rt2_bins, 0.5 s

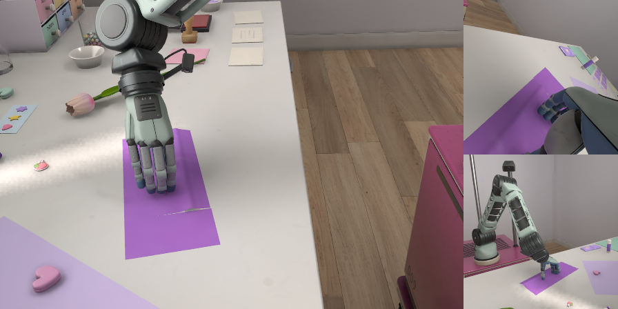R 877 102 752, 3 1 -100, -31 95 0, 58, tips 14 4 105, 17 74 105, 4 74 105, -10 75 102, -23 77 91. Camera 732 734 1182, 6 -84 -54, -100 -4 -4

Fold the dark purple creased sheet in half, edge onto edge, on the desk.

0 119 130 128 128 127 198 72 127 128 128 128 128 128 128 128 128 128 128 128 128 128 128
